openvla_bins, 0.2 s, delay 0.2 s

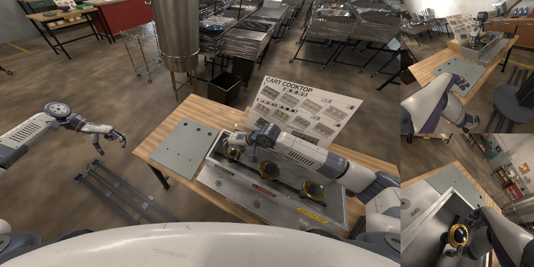R 171 82 686, 9 53 85, -87 -38 33, 54, tips 15 12 124, 24 81 126, 7 81 125, -10 40 65, -22 39 59. L -391 67 597, 23 88 41, -88 37 -29, 72, tips 15 -3 124, 24 -90 125, 7 -90 125, -10 -40 66, -21 -39 59. Base. Head 0 52. Camera 1523, 0 -62 -79

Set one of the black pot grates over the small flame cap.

128 128 128 128 128 128 143 128 128 128 128 128 128 128 128 128 128 128 128 128 128 128 128 128 128 128 128 128 193 128 128 128 128 128 128 128 129 128 128 128 128 128 128 128 128 128 128 128 128
